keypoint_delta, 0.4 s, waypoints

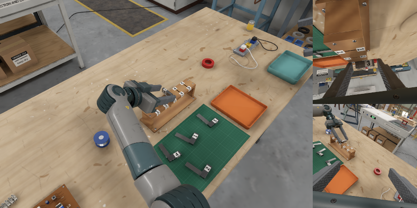R 484 378 603, -85 47 26, 20 -16 97, 128. L 37 583 543, 61 52 59, -70 0 72, 64. Camera 675, 1 77 64, 100 -1 0

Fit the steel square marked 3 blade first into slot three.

R500500500500500500500500500 L497492497492501510509501492
